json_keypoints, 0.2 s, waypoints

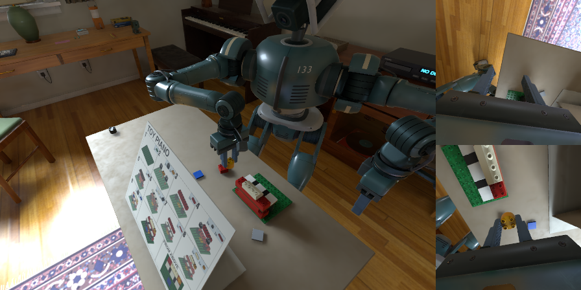R 384 -60 123, 0 -1 -100, 90 -45 1, 30. L 380 316 161, 0 1 -100, 91 -41 0, 60. Base. Camera 820 175 633, -63 -40 -66, -51 86 -4
{"right": {"points": [383.4, -59.3, 242.7, 361.3, -49.2, 122.5, 405.9, -71.4, 122.8]}, "left": {"points": [380.1, 315.9, 280.6, 416.6, 300.3, 160.5, 343.5, 332.7, 160.7]}, "base": [0.0, 0.0, 0.000]}

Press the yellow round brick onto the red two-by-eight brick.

{"right": {"points": [399.8, -9.1, 235.0, 383.2, -1.2, 114.9, 417.1, -16.8, 115.0]}, "left": {"points": [380.4, 316.1, 280.5, 416.7, 300.2, 160.4, 343.5, 332.5, 160.6]}, "base": [-0.3, 0.4, 0.000]}
